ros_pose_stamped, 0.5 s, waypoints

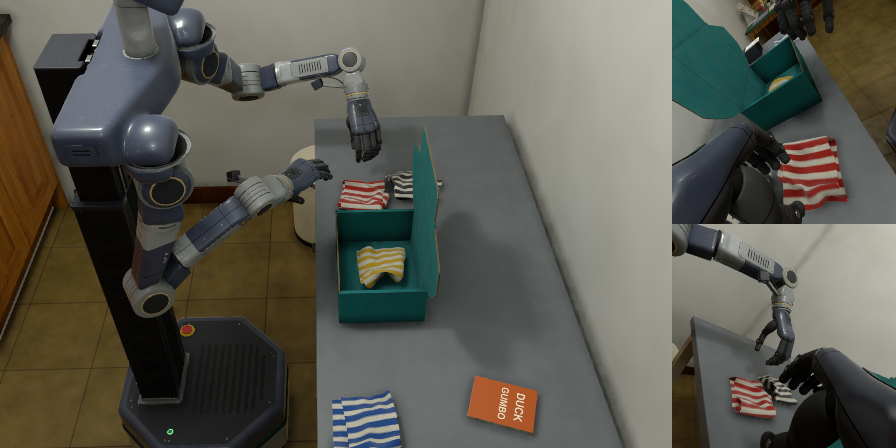R 345 51 973, 30 41 -86, 51 70 51, 59, tips 15 10 124, 21 84 126, 4 84 126, -13 85 122, -28 88 109. L 473 256 919, 0 -5 -100, -22 97 -5, 46, tips 15 -16 124, 21 -77 125, 4 -77 125, -13 -78 122, -28 -80 109. Base. Camera 391 -1203 2044, 1 72 -69, 100 -2 0
right_pose: {position: {x: 0.3453, y: 0.0511, z: 0.9731}, orientation: {x: 0.299, y: 0.917, z: 0.250, w: 0.082}}
right_gripper: {position: 0.0593}
right_thumb: {thumb_x: 0.0149, thumb_y: 0.0097, thumb_z: 0.1244}
right_index: {index_x: 0.0214, index_y: 0.0840, index_z: 0.1258}
right_middle: {middle_x: 0.0040, middle_y: 0.0841, middle_z: 0.1257}
right_ring: {ring_x: -0.0127, ring_y: 0.0847, ring_z: 0.1215}
right_little: {little_x: -0.0278, little_y: 0.0880, little_z: 0.1095}
left_pose: {position: {x: 0.4730, y: 0.2558, z: 0.9195}, orientation: {x: 0.112, y: -0.993, z: 0.027, w: 0.001}}
left_gripper: {position: 0.0459}
left_thumb: {thumb_x: 0.0149, thumb_y: -0.0165, thumb_z: 0.1240}
left_index: {index_x: 0.0208, index_y: -0.0773, index_z: 0.1251}
left_middle: {middle_x: 0.0036, middle_y: -0.0774, middle_z: 0.1251}
left_ring: {ring_x: -0.0126, ring_y: -0.0782, ring_z: 0.1216}
left_little: {little_x: -0.0279, little_y: -0.0801, little_z: 0.1089}
base: {forward: 0.0000, left: 0.0000, turn_left: 0.000}

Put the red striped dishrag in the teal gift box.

right_pose: {position: {x: 0.2889, y: 0.1083, z: 0.8919}, orientation: {x: 0.431, y: 0.806, z: 0.357, w: 0.192}}
right_gripper: {position: 0.0707}
right_thumb: {thumb_x: 0.0149, thumb_y: 0.0032, thumb_z: 0.1244}
right_index: {index_x: 0.0214, index_y: 0.0906, index_z: 0.1258}
right_middle: {middle_x: 0.0039, middle_y: 0.0907, middle_z: 0.1257}
right_ring: {ring_x: -0.0128, ring_y: 0.0904, ring_z: 0.1216}
right_little: {little_x: -0.0278, little_y: 0.0919, little_z: 0.1082}
left_pose: {position: {x: 0.5153, y: 0.2161, z: 0.8732}, orientation: {x: -0.031, y: -0.999, z: 0.019, w: 0.003}}
left_thumb: {thumb_x: 0.0150, thumb_y: -0.0168, thumb_z: 0.1240}
left_index: {index_x: 0.0207, index_y: -0.0767, index_z: 0.1251}
left_middle: {middle_x: 0.0037, middle_y: -0.0766, middle_z: 0.1250}
left_ring: {ring_x: -0.0126, ring_y: -0.0778, ring_z: 0.1217}
left_little: {little_x: -0.0278, little_y: -0.0798, little_z: 0.1089}
base: {forward: 0.0000, left: 0.0001, turn_left: 0.000}
